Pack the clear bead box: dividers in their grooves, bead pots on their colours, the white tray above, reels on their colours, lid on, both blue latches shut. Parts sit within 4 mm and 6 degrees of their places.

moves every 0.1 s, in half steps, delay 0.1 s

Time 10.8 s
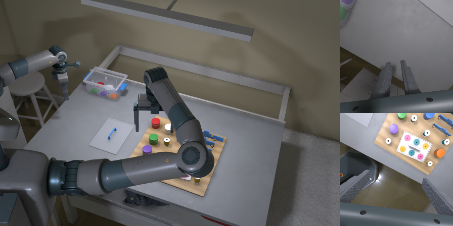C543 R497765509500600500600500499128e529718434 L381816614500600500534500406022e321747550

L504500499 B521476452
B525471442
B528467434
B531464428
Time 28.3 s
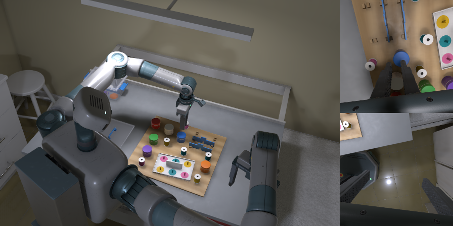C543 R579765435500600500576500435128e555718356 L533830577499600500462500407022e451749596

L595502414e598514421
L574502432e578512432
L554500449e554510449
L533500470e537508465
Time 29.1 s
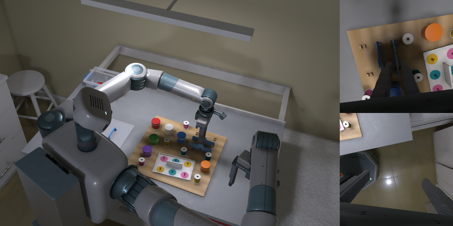C543 R579765435500600500576500435128e555718356 L554831559500600500462500408022e471752580

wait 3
L496498501
hold
L496498501
L496498501
hold
hold
L496512499
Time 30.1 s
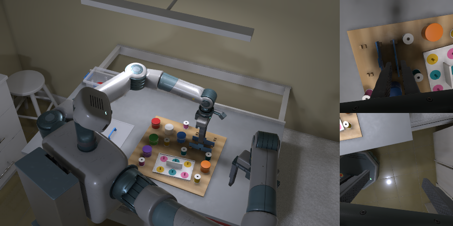C543 R579765435500600500576500435128e555718356 L554831559500600500462500408022e471752580

L496528499
L496550501
L496560501
L496556499
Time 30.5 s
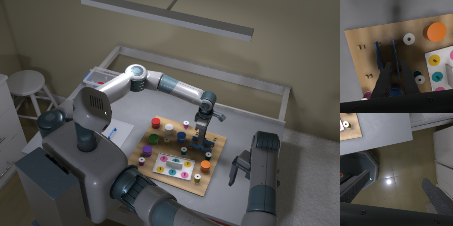C543 R579765435500600500576500435128e555718356 L553836559500600500462500408022e471754580

L498542500
L498524500
hold
hold
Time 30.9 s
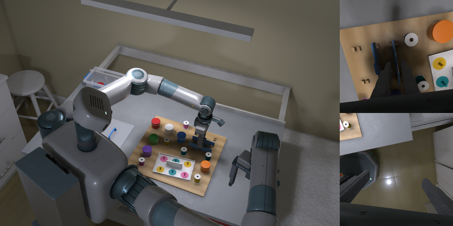C543 R579765435500600500576500435128e555718356 L553843560500600500462500407022e472759580

L496500499500500500491
hold
L496498499500500500487
hold
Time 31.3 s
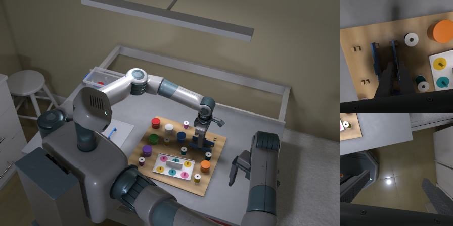C543 R579765435500600500576500435128e555718356 L553843560500600500462500408003e472759580

L498494500
L498482500
L496464499
L487434508500496498500
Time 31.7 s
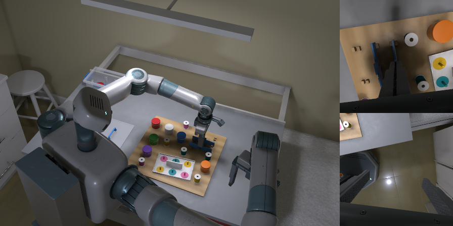C543 R579765435500600500576500435128e555718356 L553842560500600500462500408003e472759580

L473408520500492500500
L452398542500484500500
L429404559498476500500
L408422576500466500500
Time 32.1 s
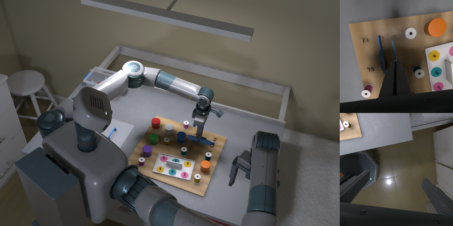C543 R579765435500600500576500435128e555718356 L549829563500600500467500406003e468751583

L399438589500460500500
L392454594500456502500
L388466595498456502500e392472561
L385476597498456502500
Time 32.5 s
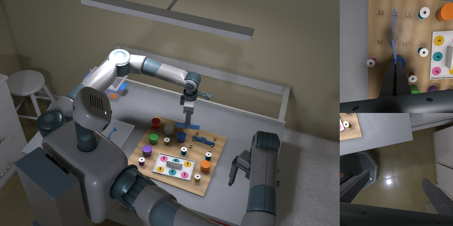C543 R579765435500600500576500435128e555718356 L534819577501600500488500401003e452744594

L385484599500456500500
L385490599500456500500
L383494599500454502500
L383496599500454502500
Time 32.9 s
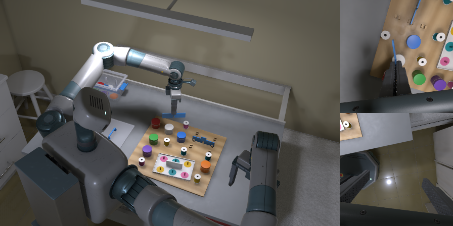C543 R579765435500600500576500435128e555718356 L516817592501600500512500401003e434741603

L385498599500454502500
L385498599500456500500e389498525
L385498601500456500500
L385498601500456500500
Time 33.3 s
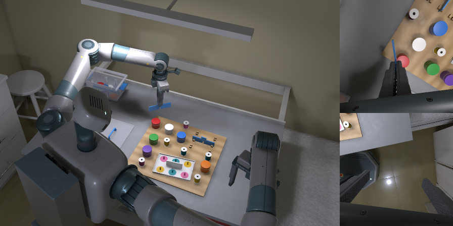C543 R579765435500600500576500435128e555718356 L498817608501600500536499407003e415741609

L383498599500456500500
L383500599502456502500
L385498599502454502500
L385498599502454502500e415508500
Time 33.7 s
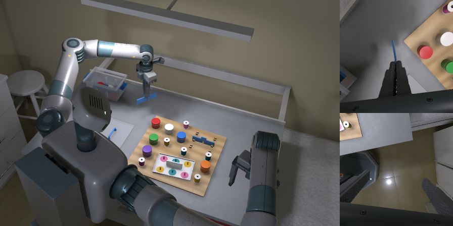C543 R579765435500600500576500435128e555718356 L480817624501600500557499418003e398742611

L385498599500454500500e418504496
L385498599500456500500
L385498599500456500500
L385498599502456500500
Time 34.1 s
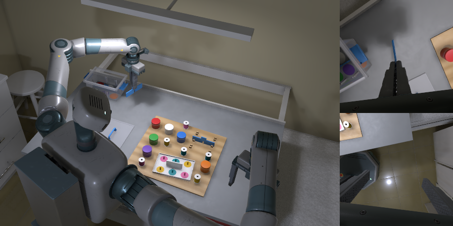C543 R579765435500600500576500435128e555718356 L463817639501600500576499435003e384743610

L385500599502456500500
L385500599502458500500
L385500597500462500500
L394498590500470502500e475504494
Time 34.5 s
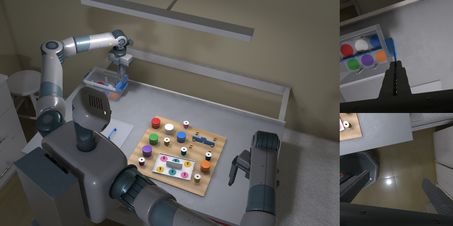C543 R579765435500600500576500435128e555718356 L445817655501600500589499455003e374745609

L408498578502480502500
L431498559
L452498540502494500500
L471498522
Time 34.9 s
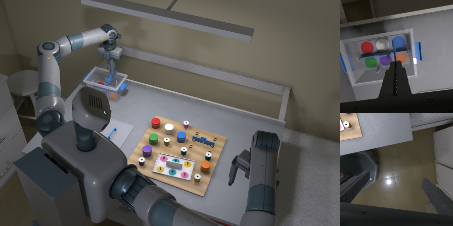C543 R579765436500600500576500435128e555718356 L431817667500600500594500465003e369746608

hold
hold
hold
hold
hold
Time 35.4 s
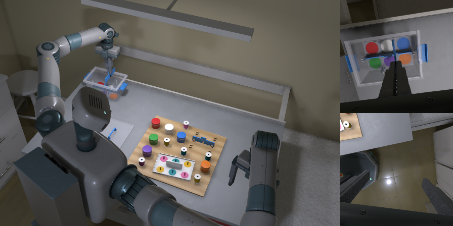C543 R579765435500600500576500435128e555718356 L428817669500600500594500466003e369746608

hold
L500498498
L503498496
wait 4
L498508498
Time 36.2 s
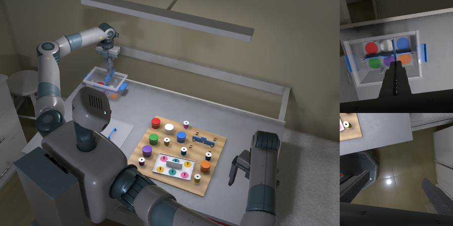C543 R579765435500600500576500435128e555718356 L429817669500600500594500466003e369746608

L497518495
L497538495
L496554497
L498560498
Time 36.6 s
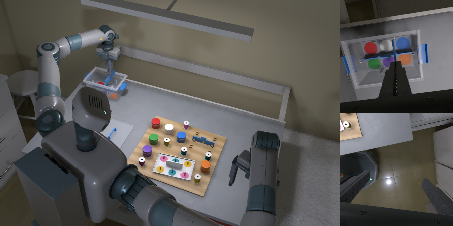C543 R579765435500600500576500435128e555718356 L429820669500600500594500466003e369747608

L498558498
L498544498
L498530498
hold
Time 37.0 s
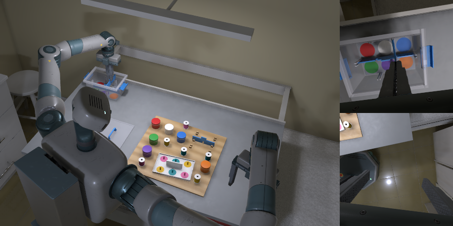C543 R579765436500600500576500435128e555718356 L429829669500600500594500466003e369751609

L498506500
hold
hold
hold
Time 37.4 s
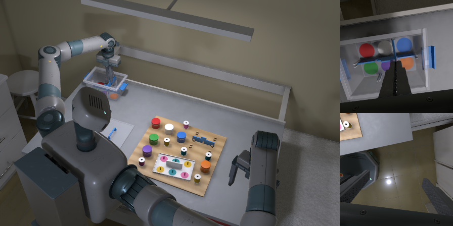C543 R579765435500600500576500435128e555718356 L429831669500600500594500466003e369752609

L500502498
L500510498
L500520498
L498530498
L498536498
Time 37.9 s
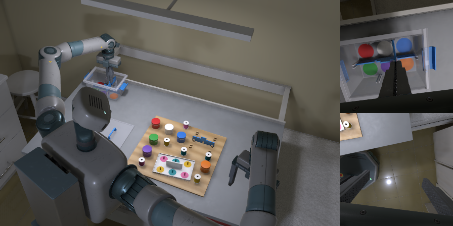C543 R579765435500600500576500435128e555718356 L429833669500600500594500466003e369753609

L498540498
L500542500
L500542498
L500538498
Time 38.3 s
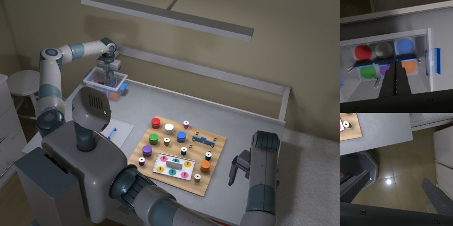C543 R579765435500600500576500435128e555718356 L429839669500600500594500466003e370755609

L500530498
L500518498
hold
hold
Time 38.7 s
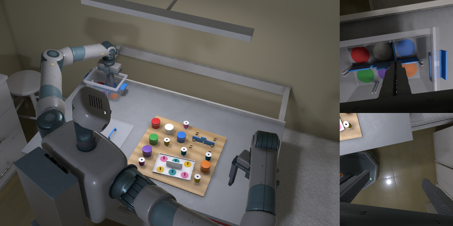C543 R579765435500600500576500435128e555718356 L429844669500600500594500466003e370758609

hold
hold
L498504498500500500510
L498504498500500500509
hold
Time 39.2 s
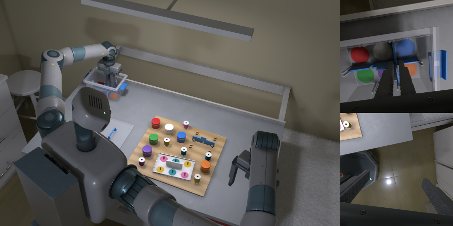C543 R579765435500600500576500435128e555718356 L429844669500600500594500466013e371758609

hold
L498490498
L498476500
L500448498500502500500e502474500
L505414493500506500500e498460498
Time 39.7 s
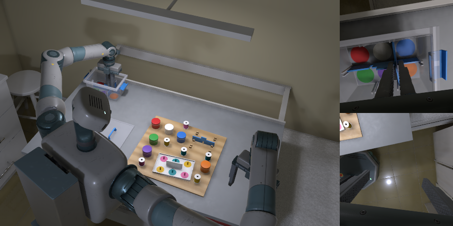C543 R579765435500600500576500435128e555718356 L429844669500600500594500466012e370758609

L519398482500510500500e499452496
L534402471500516500500
L555426455500522500510
L579458439500530500500
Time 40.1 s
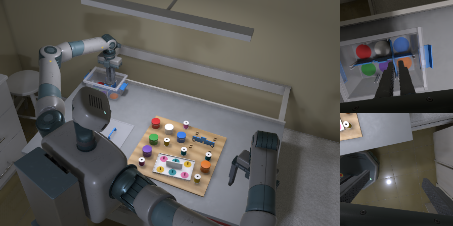C543 R579765435500600500576500435128e555718356 L431830667500600500592500462012e369751609

L600482423500536500500
L609498413500540500500
L616502407500544500500
L618504406500544500500e573494510
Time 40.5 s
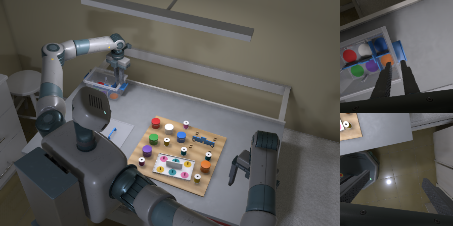C543 R579765436500600500576500435128e555718356 L445825657500600501584500446022e374748610

L620504406498544500500e580488507
L618504406498544500500
L618504406498544498500
L618504406500544498500
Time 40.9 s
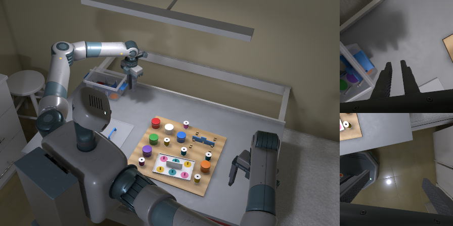C543 R579765435500600500576500435128e555718356 L464826642500600500569501427022e386747611

L618504406500544498500
L618504406500544500500
L618504406498544500500
L618504406498544500500e615502486
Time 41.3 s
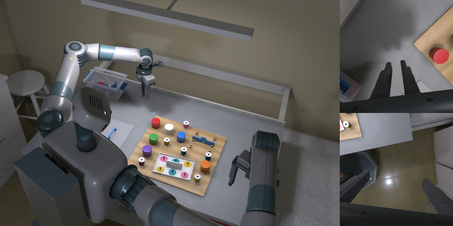C543 R579765435500600500576500435128e555718356 L484827628500600501549501413022e401747611

L618504406498544500500e616502480
L618504406500546498500e621502475
L618504408500546498500
L618504408500544498500
